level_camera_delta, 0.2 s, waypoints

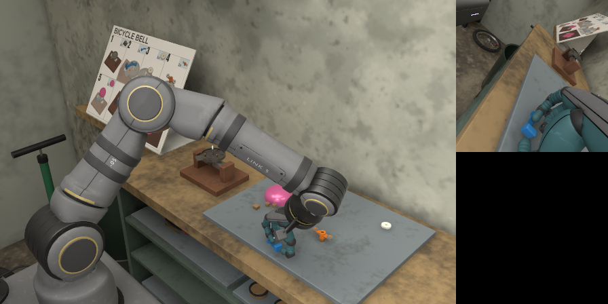R 80 617 735, 0 100 0, -47 0 88, 15, tips 14 20 91, 14 59 92, 6 36 63. Base. Camera 634, -1 48 88, 100 3 0

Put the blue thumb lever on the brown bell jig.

R501505505500500500499t501500500i500500500m500500500
